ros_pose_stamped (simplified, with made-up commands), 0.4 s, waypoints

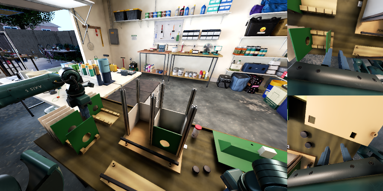R 284 -206 109, 1 0 -100, -89 -46 -1, 34. L 369 435 233, 0 -1 -100, -21 -98 1, 20. Base. Head 19 31. Camera 114 30 570, 81 28 -51, 33 -94 0
right_pose: {position: {x: 0.2842, y: -0.2059, z: 0.1091}, orientation: {x: -0.855, y: 0.518, z: -0.002, w: 0.003}}
right_gripper: {position: 0.0339}
left_pose: {position: {x: 0.3694, y: 0.4351, z: 0.2332}, orientation: {x: 0.994, y: -0.106, z: -0.001, w: 0.005}}
left_gripper: {position: 0.0203}
base: {forward: 0.0000, left: 0.0000, turn_left: 0.000}
head: {pan: 0.337, tilt: 0.534}

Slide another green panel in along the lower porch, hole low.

right_pose: {position: {x: 0.2841, y: -0.2062, z: 0.1092}, orientation: {x: -0.855, y: 0.518, z: -0.002, w: 0.003}}
left_pose: {position: {x: 0.3626, y: 0.4699, z: 0.1942}, orientation: {x: 0.999, y: -0.047, z: -0.001, w: 0.000}}
base: {forward: 0.0001, left: 0.0000, turn_left: 0.000}
